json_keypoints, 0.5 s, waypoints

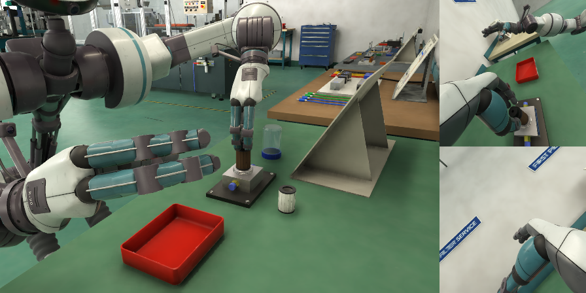R 755 -131 252, 41 91 5, 82 -40 40, 119, tips 21 -13 152, 30 130 154, 6 130 155. L 567 217 126, 0 0 -100, -60 80 0, 34, tips 21 -31 153, 33 -85 154, 9 -86 155. Camera 1020 -345 393, -64 68 -37, 73 68 -2
{"right": {"points": [705.7, -240.5, 245.3, 697.7, -103.8, 223.5, 812.4, -158.8, 279.7], "thumb": [21.3, -13.5, 151.9], "index": [30.0, 129.6, 153.6], "middle": [5.7, 130.2, 154.5]}, "left": {"points": [567.2, 216.5, 246.0, 550.8, 238.5, 126.1, 583.0, 195.2, 125.9], "thumb": [21.0, -30.9, 153.4], "index": [33.4, -84.8, 154.2], "middle": [9.3, -85.7, 154.7]}}

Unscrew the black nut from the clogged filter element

{"right": {"points": [706.0, -240.6, 244.9, 697.9, -103.9, 223.2, 812.6, -158.9, 279.3]}, "left": {"points": [570.6, 217.4, 245.9, 572.9, 237.4, 125.8, 566.7, 196.1, 126.1], "thumb": [21.0, -36.9, 153.4], "index": [33.4, -76.6, 154.2], "middle": [9.3, -80.7, 154.7]}}
